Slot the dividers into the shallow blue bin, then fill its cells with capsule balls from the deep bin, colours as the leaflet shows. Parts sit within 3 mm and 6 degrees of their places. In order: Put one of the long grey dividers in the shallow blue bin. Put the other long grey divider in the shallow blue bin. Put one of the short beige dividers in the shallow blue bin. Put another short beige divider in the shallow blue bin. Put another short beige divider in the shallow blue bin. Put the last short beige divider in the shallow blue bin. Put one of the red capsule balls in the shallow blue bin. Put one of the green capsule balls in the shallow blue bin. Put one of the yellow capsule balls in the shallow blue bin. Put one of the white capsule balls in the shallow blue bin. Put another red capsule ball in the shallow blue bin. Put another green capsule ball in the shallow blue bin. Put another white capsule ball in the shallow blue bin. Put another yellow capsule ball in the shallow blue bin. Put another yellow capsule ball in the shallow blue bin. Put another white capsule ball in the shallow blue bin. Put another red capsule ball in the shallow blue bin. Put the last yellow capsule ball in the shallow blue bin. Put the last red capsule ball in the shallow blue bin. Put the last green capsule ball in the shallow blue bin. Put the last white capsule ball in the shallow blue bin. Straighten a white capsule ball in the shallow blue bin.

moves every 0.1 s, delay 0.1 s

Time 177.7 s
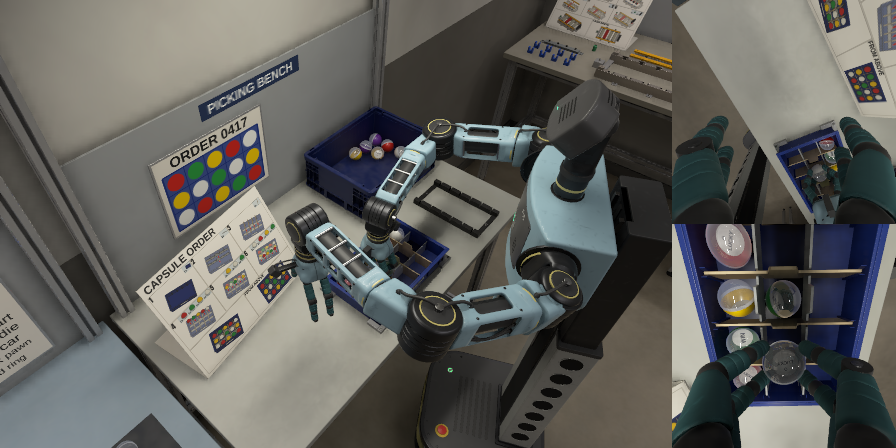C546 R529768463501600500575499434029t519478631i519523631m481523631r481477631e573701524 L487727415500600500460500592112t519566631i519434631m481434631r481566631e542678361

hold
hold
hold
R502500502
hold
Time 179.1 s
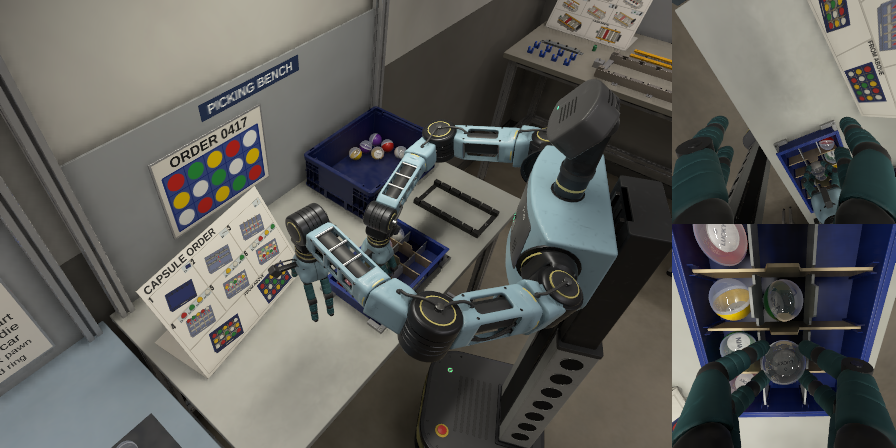C546 R529773464501600500575499434029t519478631i519523631m481523631r481477631e574704524 L488727415500600500460500592112t519566631i519434631m481434631r481566631e542678361

hold
hold
hold
hold
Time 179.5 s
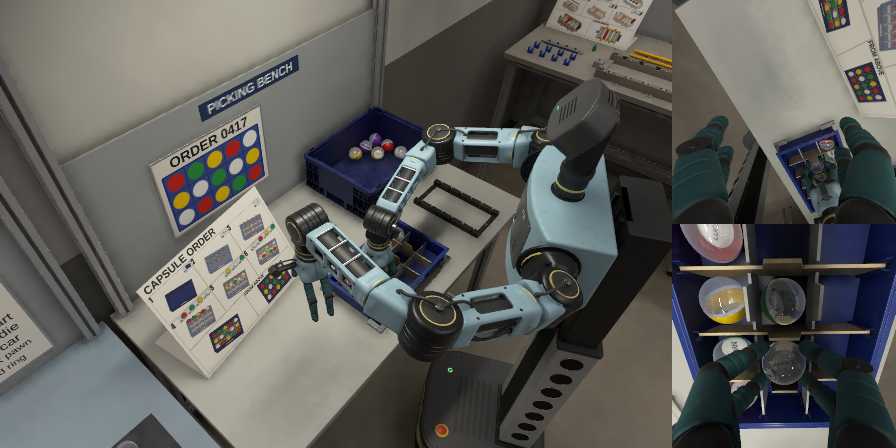C546 R529776464500600500575500434029t519478631i519523631m481523631r481477631e574705524 L488727415500600500460500592112t518566631i519434631m481434631r481566631e542678361

Rt500504499i500493498m500493498r500506498
Rt500499500i500499500m500499500r500499500
Rt500498500i500502500m500502500r500498500
Rt500496500i500504500m500504500r500496500
Rt500496500i500505500m500505500r500496500
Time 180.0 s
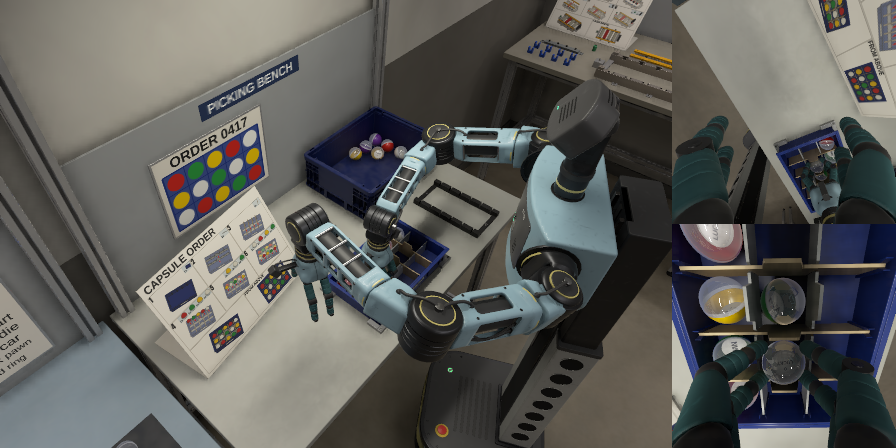C546 R529776464500600500575500434033t519476631i519524631m481524631r481475631e574705524 L488727415500600500460500592112t518566631i519434631m481434631r481566631e542678361

hold
hold
Rt499499500
R501487501t499499500i500501500
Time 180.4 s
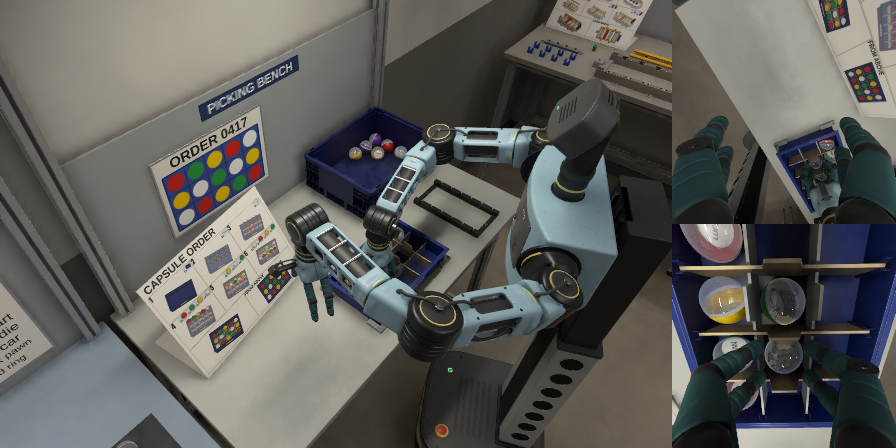C546 R529776464500600500575500434040t519472631i519528631m481528631r481472631e574705524 L488727415500600500460500592112t519566631i519434631m481434631r481566631e542678361

R501466502r500499500
R502452513501500501500
R504453531502500501500
R506460549503500501500
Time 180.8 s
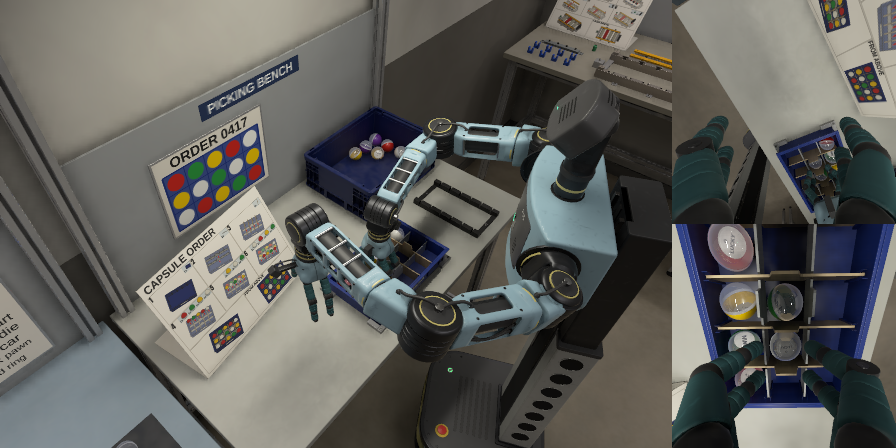C546 R529766465500600500575500434041t518471631i519529631m481529631r481471631e574701526 L488727415500600500460500592112t518566631i519434631m481434631r481566631e542678361

R506467561503500500500
R507471566504500500500
R507473567504500500500
R507473567504500501500
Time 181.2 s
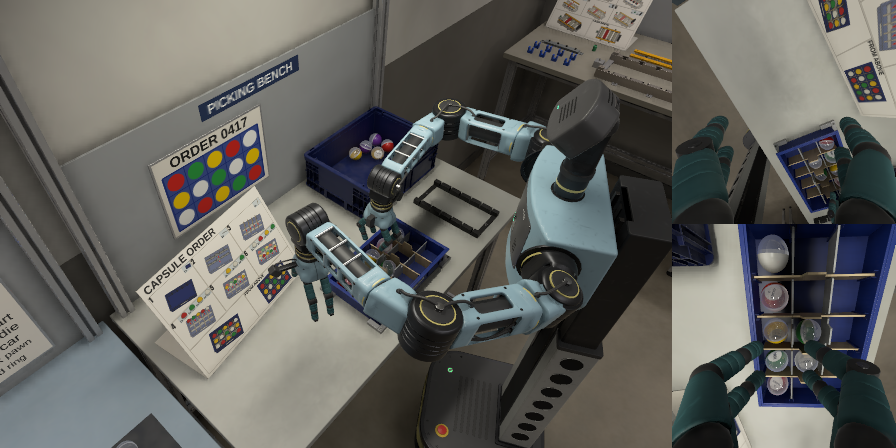C546 R531755484498600503575504434042t518471631i519529631m481529631r481471631e580695539 L488727415500600500460500592112t519566631i519434631m481434631r481566631e542678361

R507474567504500501500
R507476568504500501500
R508480569505500500500
R507484570505501500500e533491525
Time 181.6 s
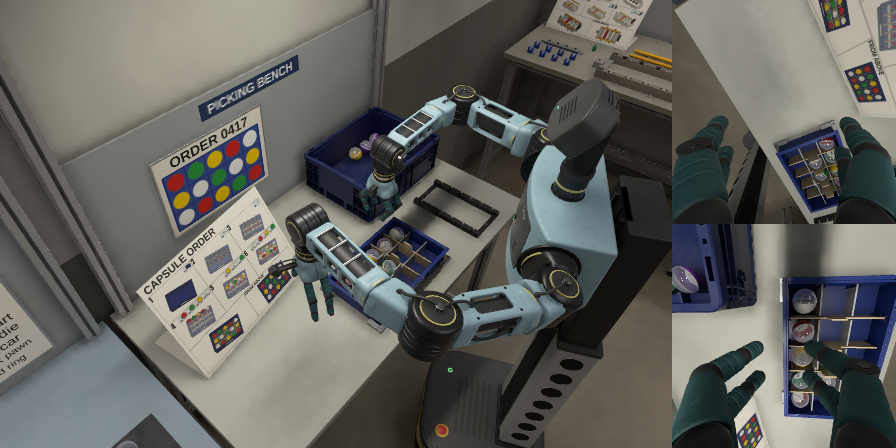C546 R532747505497600507575507434042t518471631i519529631m481529631r481471631e591691551 L488727415500600500460500592112t519566631i519434631m481434631r481566631e542678361

R508489571505500501500e534492523
R507494572505500501500
R508497572505500501500
R508499572504500501500
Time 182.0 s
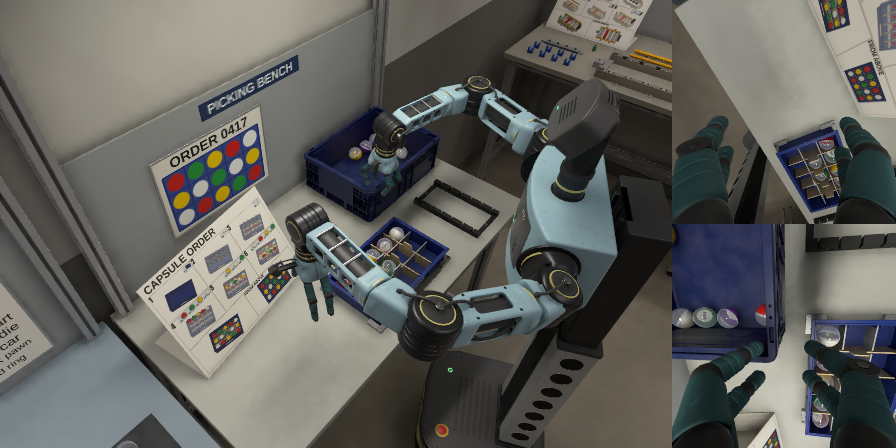C546 R534743528496599512575511435042t518471631i519529631m481529631r481471631e602689559 L488727415500600500460500592112t519566631i519434631m481434631r481566631e542678361

R508502572504500501500
R507506571505500501500
R507511570505500501500
R507517568505500501500
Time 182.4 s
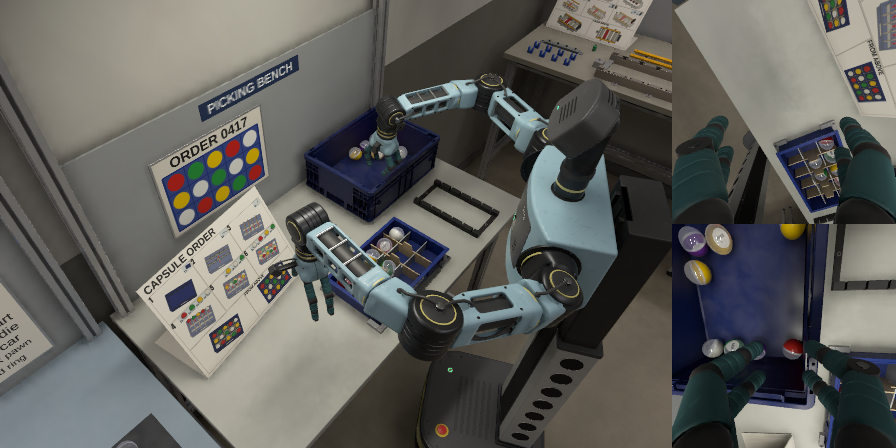C546 R536744551495599516575514435042t518471631i519529631m481529631r481471631e612689564 L488727415500600500460500592112t518566631i519434631m481434631r481566631e542678361

R507522567505500501500
R507527566505501502500
R507529565
R507530564504500502500
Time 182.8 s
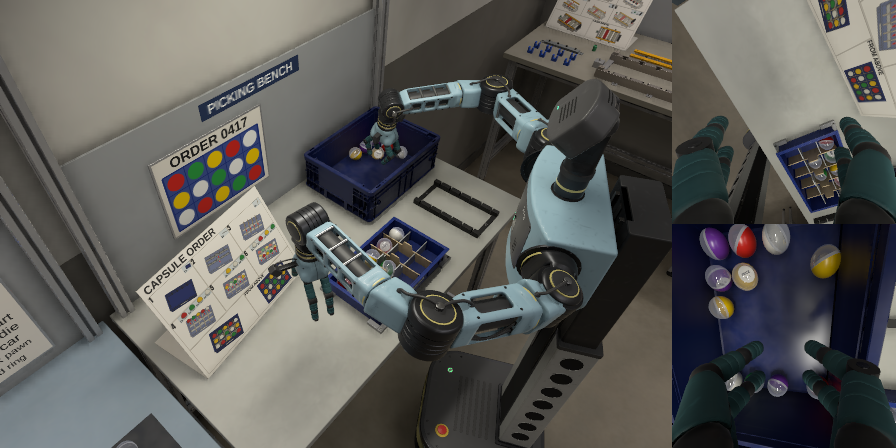C546 R538751573494598520574518436042t518471631i519529631m481529631r481471631e618692566 L488727415500600500460500592112t518566631i519434631m481434631r481566631e542678361

R507530564505500502500e499507500
R507530564505500502500
R507530564505500502500
R506524554504500502500
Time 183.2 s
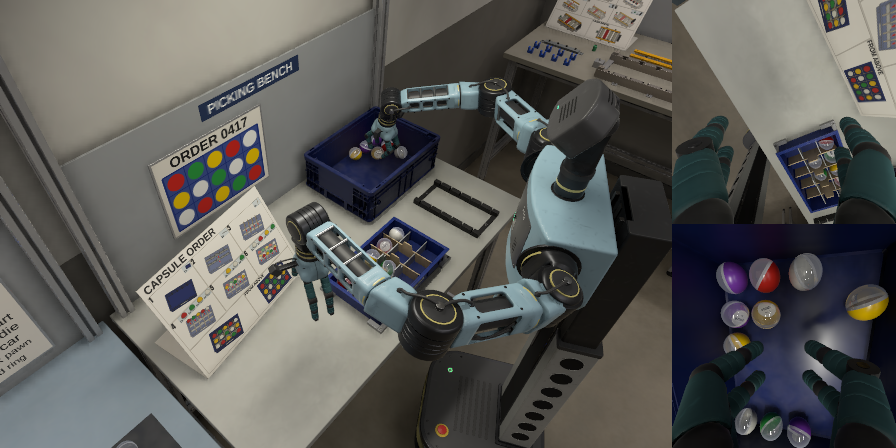C546 R540761594492597523574521436042t518471631i519529631m481529631r481471631e619695566 L488727415500600500460500592112t518566631i519434631m481434631r481566631e542678361

R504515534
hold
R501502504
R501500500
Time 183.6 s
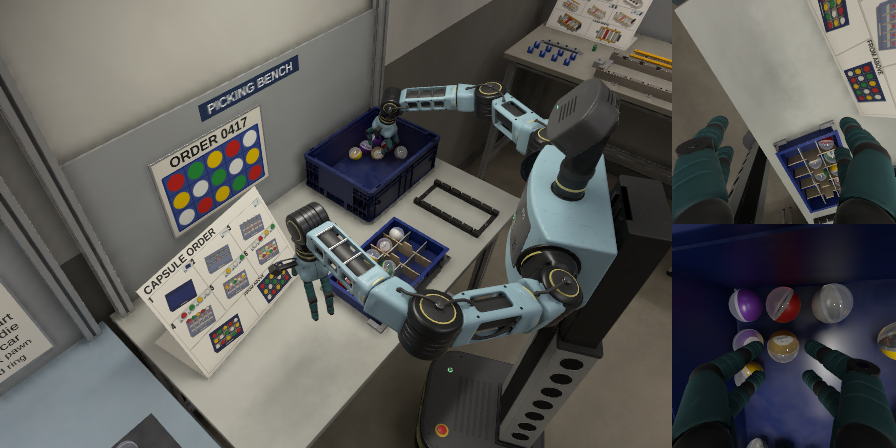C546 R541767605491596525574523437042t518471631i519529631m481529631r481471631e616697565 L488727415500600500460500592112t518566631i519434631m481434631r481566631e542678361

hold
R501499499501500500500
hold
R499506500
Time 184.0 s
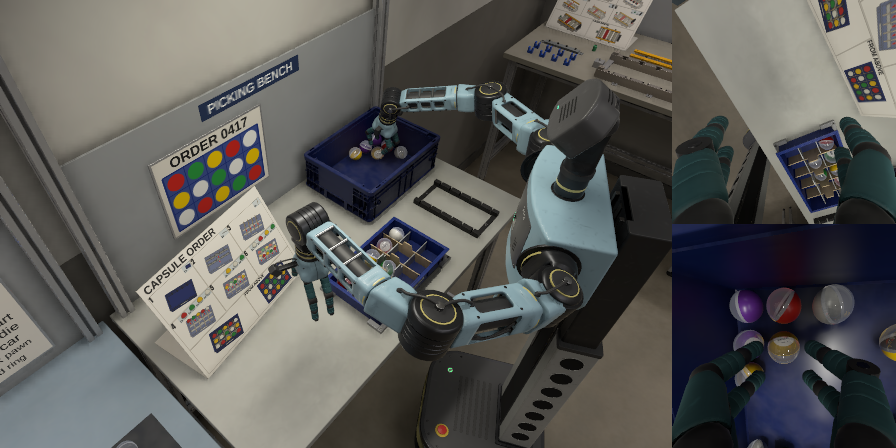C546 R541767606491596526574524437042t518471631i519529631m481529631r481471631e616697565 L488727415500600500460500592112t519566631i519434631m481434631r481566631e542678361

R497518503
R496527505
R497528505
R498522504
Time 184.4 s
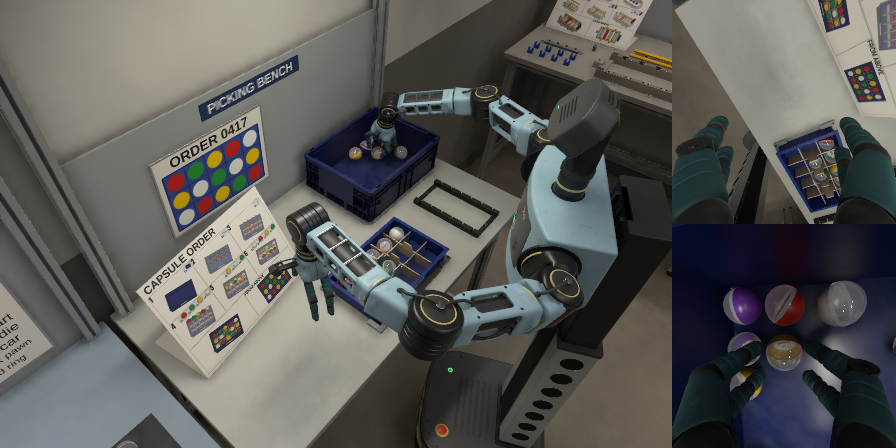C546 R540772607491596526574524437042t518471631i519529631m481529631r481471631e614699564 L488727415500600500460500592112t519566631i519434631m481434631r481566631e542678361

hold
hold
hold
hold
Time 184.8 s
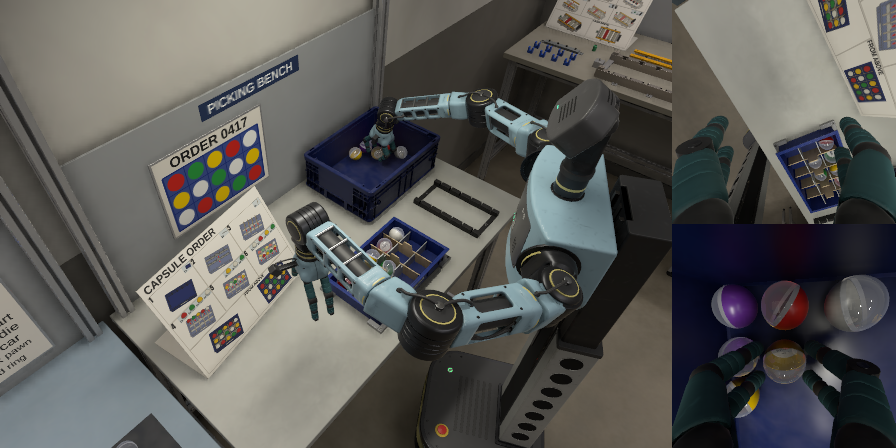C546 R539777608491596526574524437042t518471631i519529631m481529631r481471631e611702563 L488727415500600500460500592112t518566631i519434631m481434631r481566631e542678361

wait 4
R501498498
hold
R501499498
R501499498
hold
hold
Rt500505500i500494500m500494500r500505500
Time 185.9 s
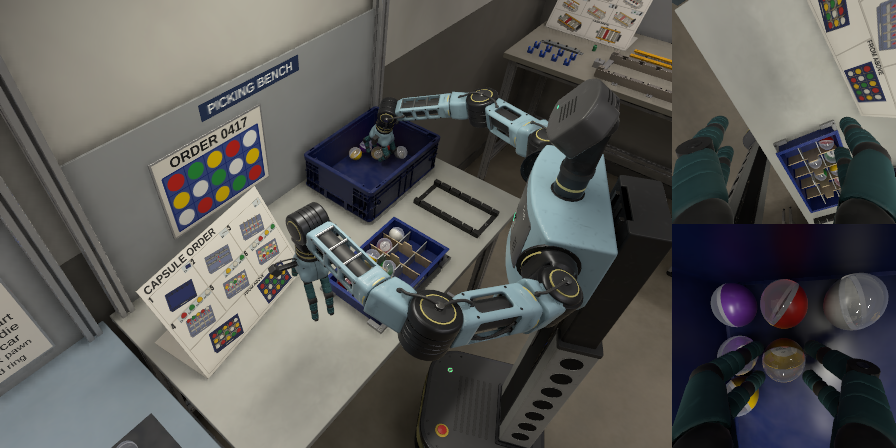C546 R539777607491596527574524437042t518471631i519529631m481529631r481471631e611701563 L488727415500600500460500592112t519566631i519434631m481434631r481566631e542678361

Rt500501500i500498500m500498500r500502500
Rt500504499i500493499m500493499r500507499
Rt500504500i500495500m500495500r500504500
Rr500504500
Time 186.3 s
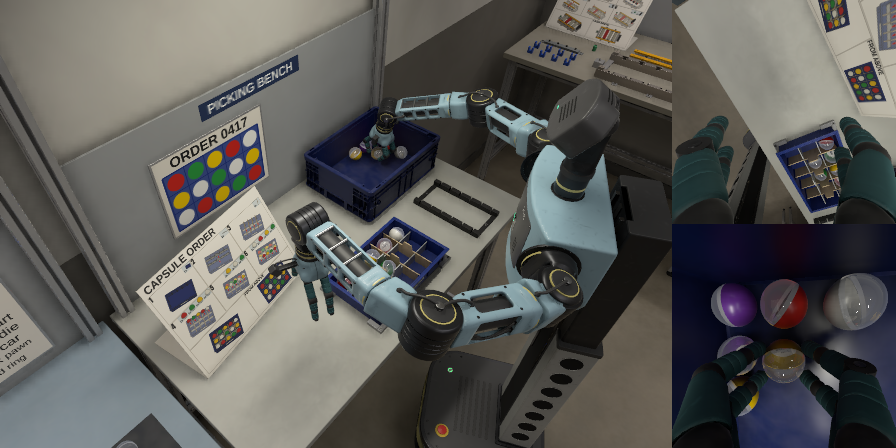C546 R539777607491596527574524437034t518474630i519525631m481524631r481475631e611701563 L488727415500600500460500592112t518566631i519434631m481434631r481566631e542678361

Rt500500501i500499500m500499500r500501500
Rt500503499i500494498m500494498r500506498
Rt500506498i500489497m500489497r500511497
R501496498t500508497i500488496m500488496r500513496
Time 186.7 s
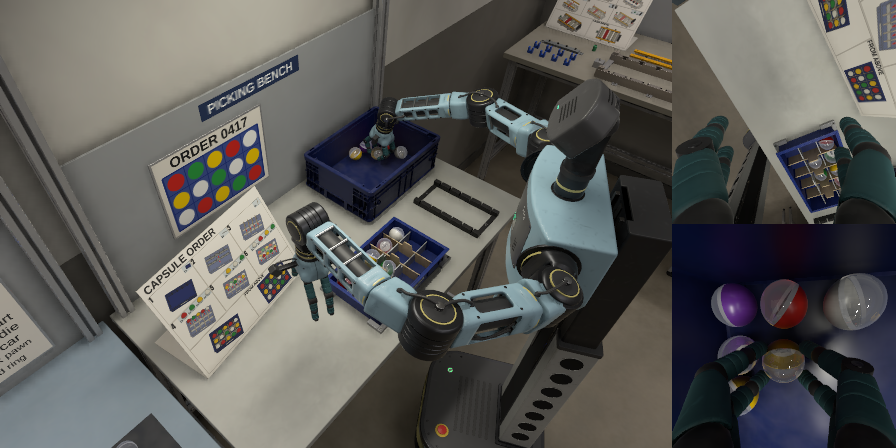C546 R539777607491596527574524437031t518476631i519523631m481523631r481476631e611701563 L488727415500600500460500592112t518566631i519434631m481434631r481566631e542678361

R502477495t500507498r500512497
R502457488
R500449471499499500500
R498453455498500499500
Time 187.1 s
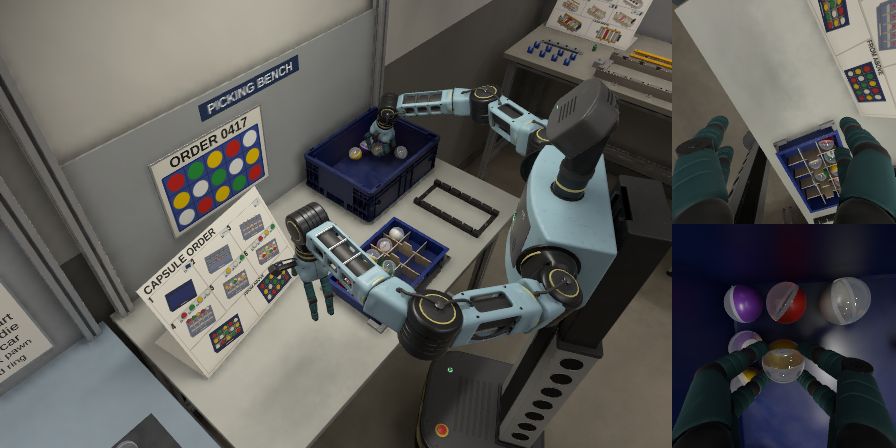C546 R539769606491596527574524437029t519477630i519522630m481522630r481477630e614699564 L488727415500600500460500592112t518566631i519434631m481434631r481566631e542678361

R495460442497500499500
R493464437496500498500e501486501
R492465435496500498500e495487498
R492466434496500498500e491488497
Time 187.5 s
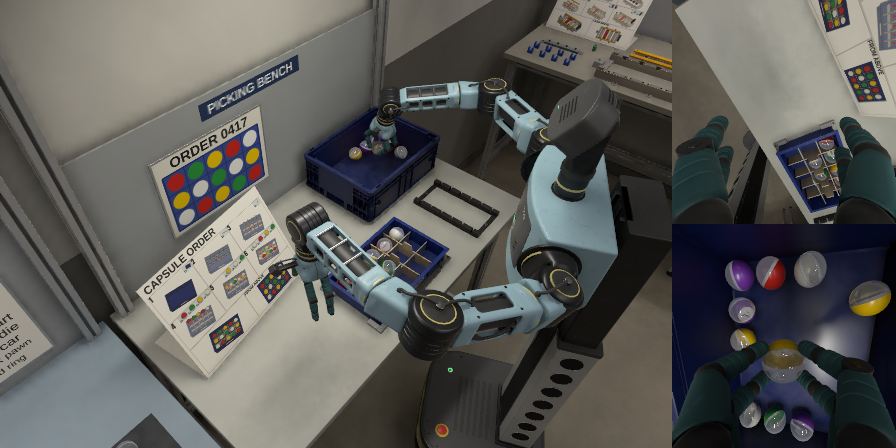C546 R537756588491597524574522437029t519477630i519522630m481522630r481477630e618694566 L488727415500600500460500592112t519566631i519434631m481434631r481566631e542678361

R493466433496500498500e488489496
R493466433496500498500e483488494
R492468433496500498500
R492472432496500498500
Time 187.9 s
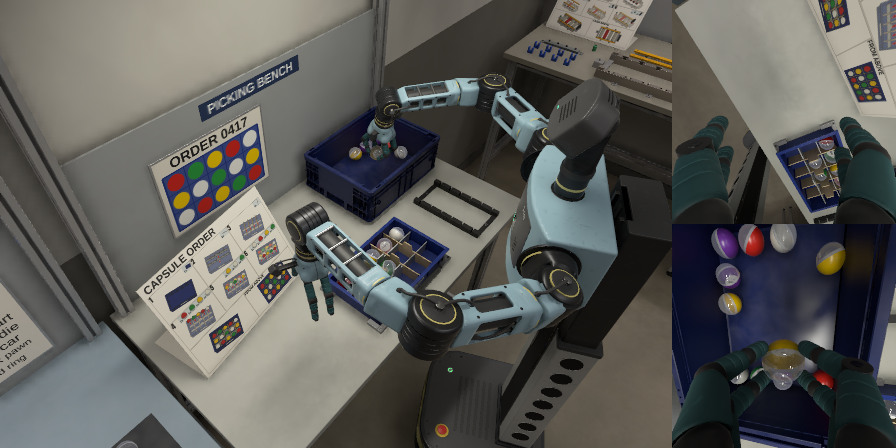C546 R534746567493598521574519436029t519477630i519522630m481522630r481477630e616690565 L488727415500600500460500592112t519566631i519434631m481434631r481566631e542678361

R492478430496500498500
R492483428496500498500
R492490427496500499500
R492495427495500499500
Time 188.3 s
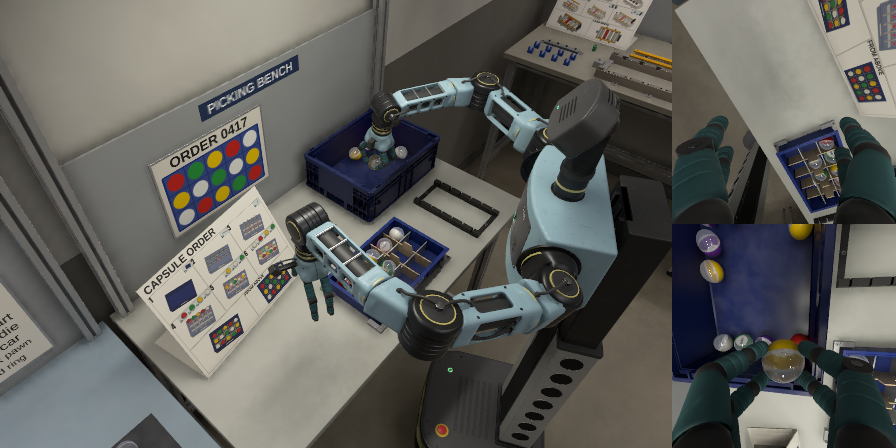C546 R531739545494598517575515435029t519477630i519522630m481522630r481477630e608687562 L488727415500600500460500592112t519566631i519434631m481434631r481566631e542678361

R492498426495500499500
R492499427495500499500
R492499426496500499500e463497472
R492499427496500499500e462496468
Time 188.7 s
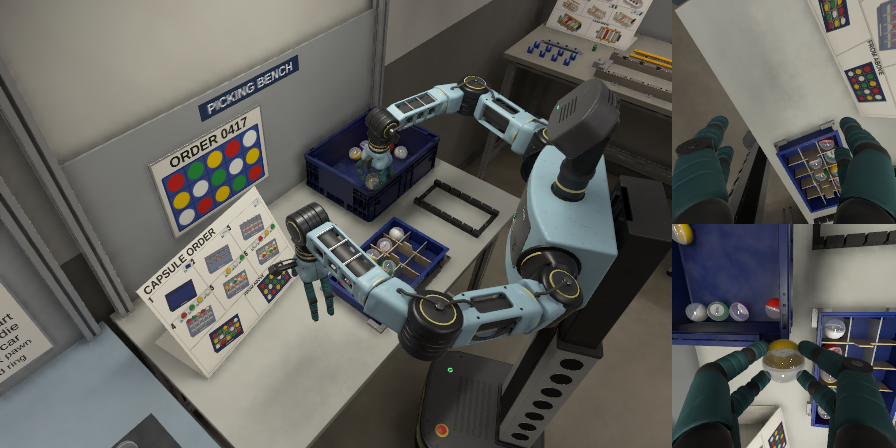C546 R528738522496599513575512434029t519477630i519522630m481522630r481477630e598687556 L488727415500600500460500592112t518566631i519434631m481434631r481566631e542678361

R492499427496499499500
R492500427495500499500
R492500427495500499500
R492500427495500499500
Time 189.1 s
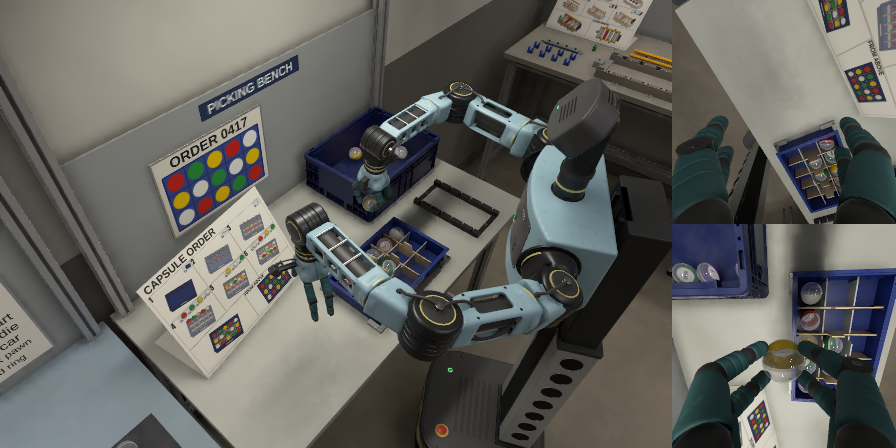C546 R525738498497600509575508434029t519477630i519522630m481522630r481477630e586686545 L488727415500600500460500592112t518566631i519434631m481434631r481566631e542678361

R492503428496500499500
R492508430496500499500
R493520434496500499500
R494533441
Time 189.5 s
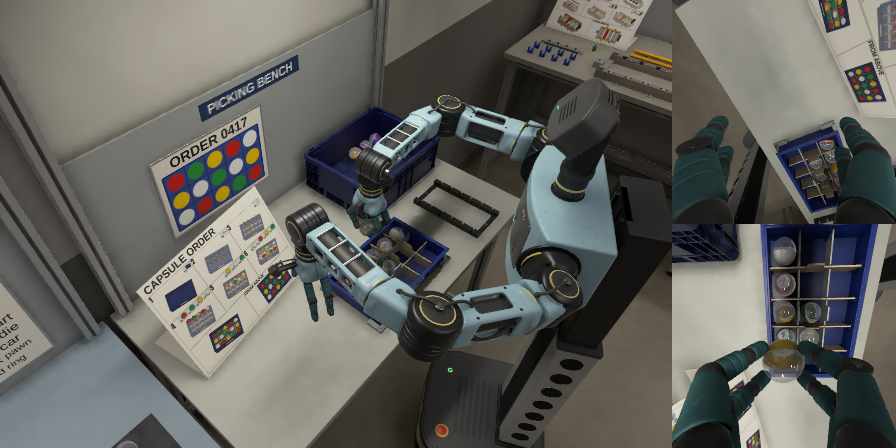C546 R522740475499600505575504434029t519477630i519522630m481522630r481477630e576687531 L488727415500600500460500592112t518566631i519434631m481434631r481566631e542678361

R495547451497500500500
R496556459
R497562465497500501500
R498561469
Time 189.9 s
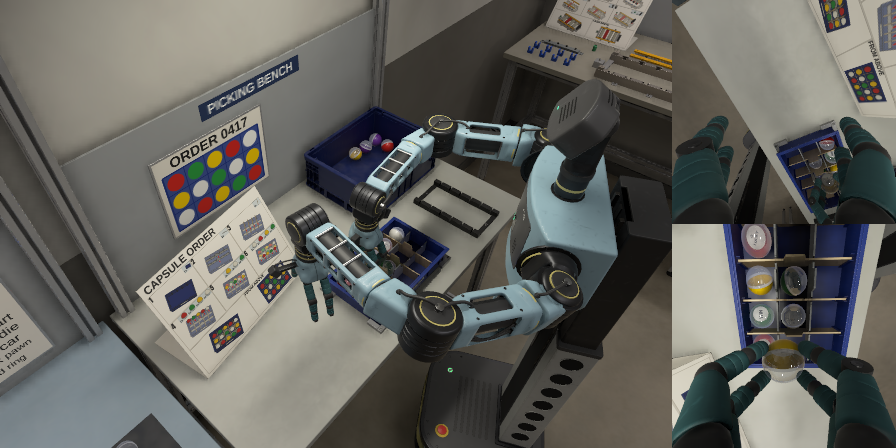C546 R520754459501600502575501434029t519477630i519522630m481522630r481477630e570693517 L488727415500600500460500592112t519566631i519434631m481434631r481566631e542678361

R499544478
R500525488
R500509497499500501500
hold
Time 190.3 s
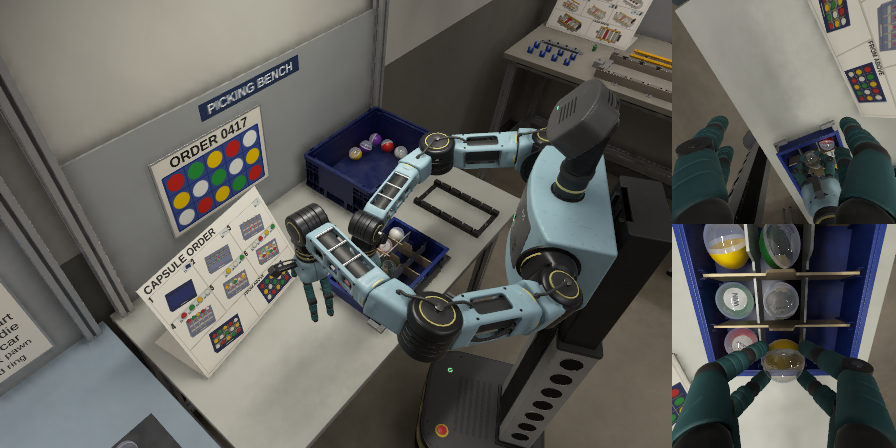C546 R519768451500600501575500434029t519477630i519522630m481522630r481477630e569701508 L488727415500600500460500592112t518566631i519434631m481434631r481566631e542678361

R501500502
hold
hold
hold
R502500502
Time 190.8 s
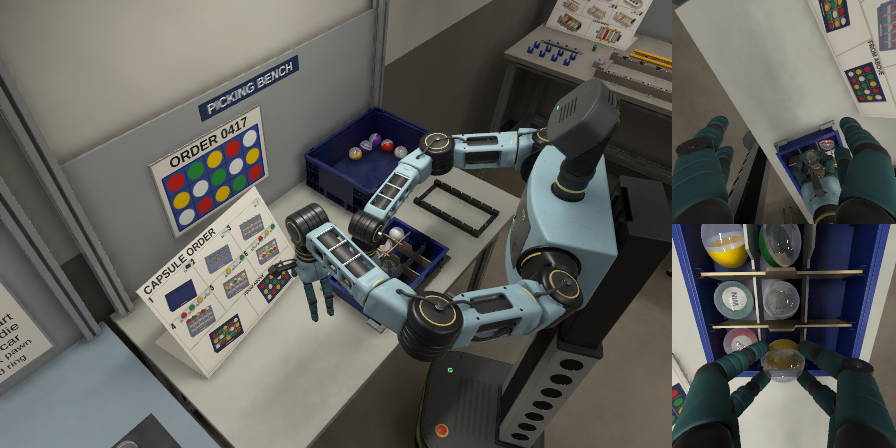C546 R519768451500600500575500434029t519477630i519522630m481522630r481477630e569701509 L488727415500600500460500592112t519566631i519434631m481434631r481566631e542678361

hold
hold
hold
hold
R501509501
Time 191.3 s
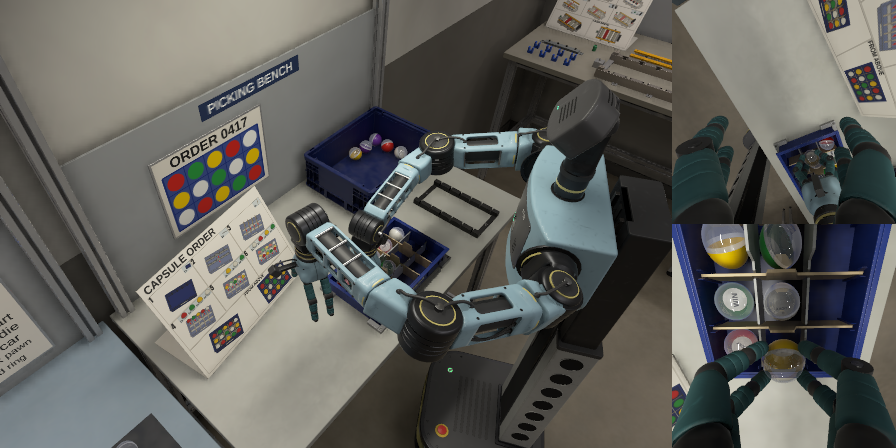C546 R519768452500600500575500434029t519477630i519522630m481522630r481477630e569701509 L488727415500600500460500592112t519566631i519434631m481434631r481566631e542678361

R501518501
R501522501
R501518501
hold
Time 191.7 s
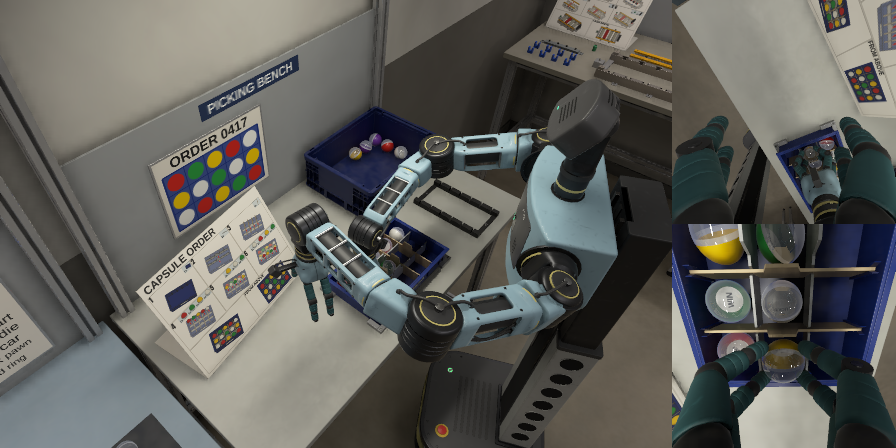C546 R519774452500600500575500434029t519477630i519522630m481522630r481477630e570704508 L488727415500600500460500592112t518566631i519434631m481434631r481566631e542678361

hold
R501501501
hold
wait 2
Rt500503500i500495499m500495499r500506499
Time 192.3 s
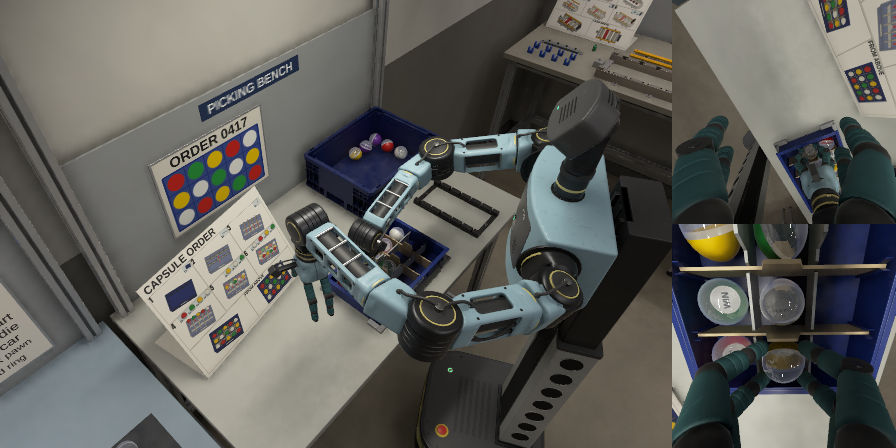C546 R519776452500600500575500434029t519477630i519522630m481522630r481477630e570705508 L488727415500600500460500592112t518566631i519434631m481434631r481566631e542678361

Rt500499500i500501500m500499500r500501500
Rt500498500i500502500m500502500r500498500
Rt500496500i500504500m500504500r500496500
hold
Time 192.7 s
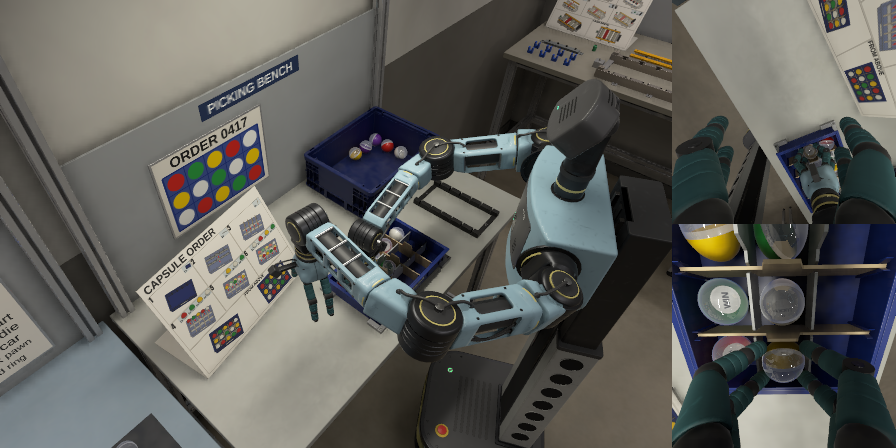C546 R519776452500600500575500434033t519475631i519524631m481523631r481475631e570705508 L488727415500600500460500592112t519566631i519434631m481434631r481566631e542678361

hold
Rt500500499m500502500
Rm500502500
R502487501
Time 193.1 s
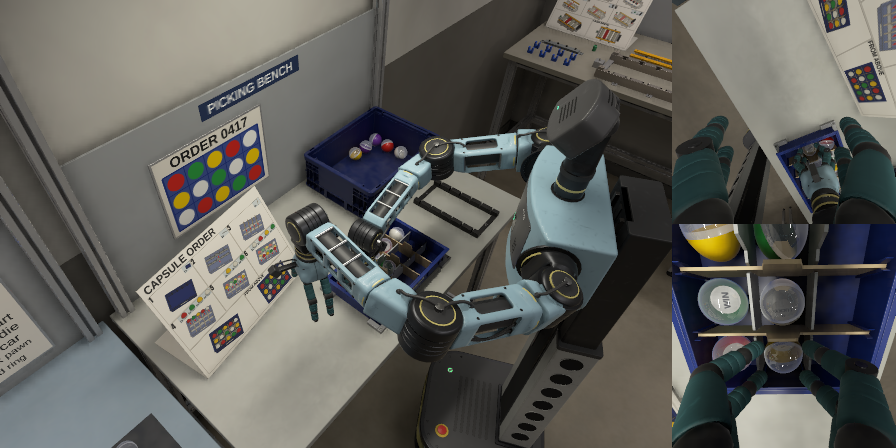C546 R519776452500600500575500434038t519473630i519527631m481526631r481473631e570705508 L488727415500600500460500592112t518566631i519434631m481434631r481566631e542678361

R502466502m500502500
R501452512498503501500t500499501i500501500m500502500r500499500
R499452529497510501500i500502500
R498458545495516502500t500499501m500502500r500498500
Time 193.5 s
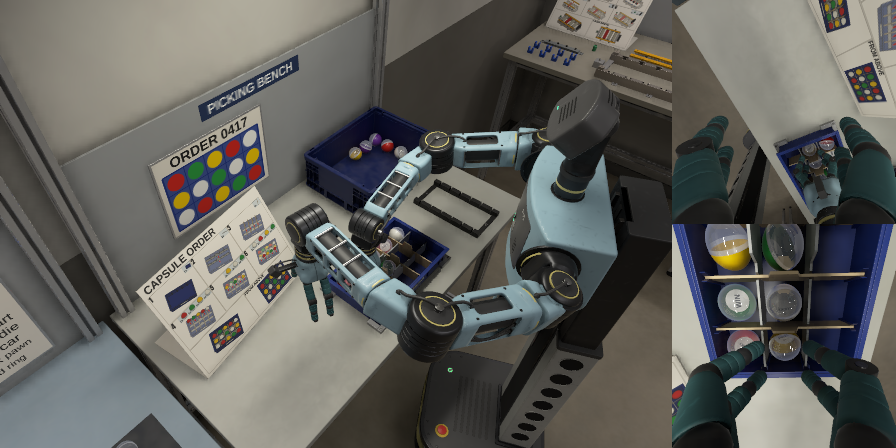C546 R519766453499600499574500433039t519472630i519527631m481528631r481472631e570701510 L488727415500600500460500592112t519566631i519434631m481434631r481566631e542678361

R497465557494521502500
R497468562493523502500t500499500
R496470564493524502500
R497471565494524502500
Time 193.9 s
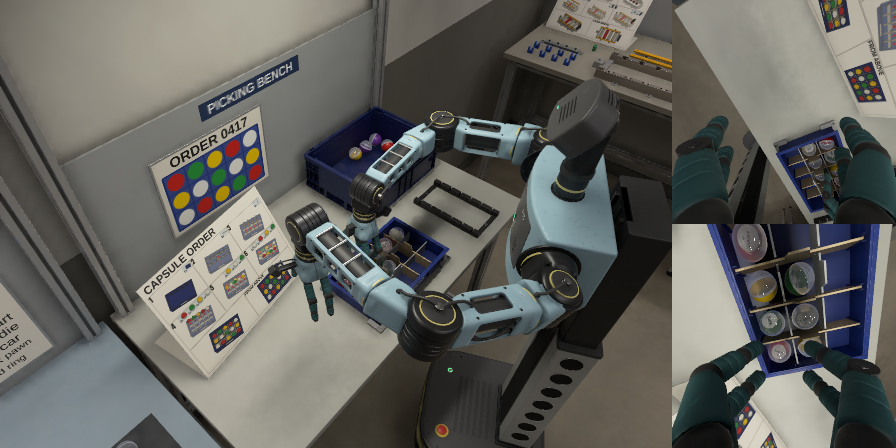C546 R518754471495600493557497418041t519471631i519528631m481529631r481471631e574696526 L488727415500600500460500592112t518566631i519434631m481434631r481566631e542678361

R498473565494524503500
R499477565494524503500
R501482565494524503500
R504488565494523502500
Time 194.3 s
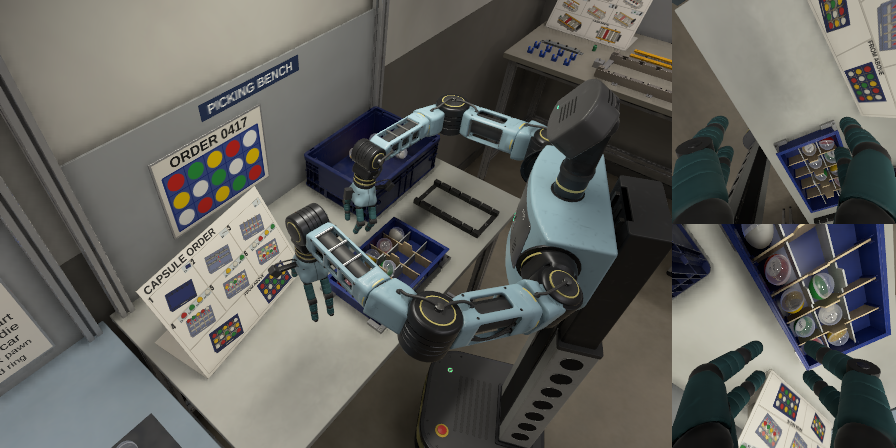C546 R516746491489599488534492406042t519471631i519528631m481529631r481471631e583693542 L488727415500600500460500592112t519566631i519434631m481434631r481566631e542678361

R506493564494523502500
R507497564494523503500
R508499563494524503500e537500528
R508500564494524503500
